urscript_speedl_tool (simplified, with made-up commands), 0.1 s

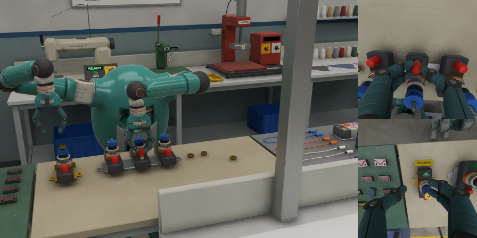R -484 508 1366, 1 100 0, 96 -1 29, 43, tips 0 -31 145, 12 30 147, -12 30 146. L -153 597 1375, 3 100 1, -96 3 -29, 11, tips 0 14 144, 12 -14 146, -12 -14 146. Base. Camera 688, 0 33 95, 100 1 0

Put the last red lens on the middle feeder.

right: speedl(in_tool([0.000, 0.000, 0.000, 0.00, 0.00, 0.00]), a=5)
right: rq_move(167)
right: set_thumb([0.000, 0.000, 0.000])
right: set_index([0.000, 0.000, 0.000])
right: set_middle([0.000, 0.000, 0.000])
left: speedl(in_tool([0.003, 0.007, 0.018, 0.00, 0.00, 0.00]), a=5)
left: rq_move(255)
left: set_thumb([0.000, 0.000, 0.000])
left: set_index([0.000, 0.000, 0.000])
left: set_middle([0.000, 0.000, 0.000])
set_base([0.000, 0.000, 0.00])
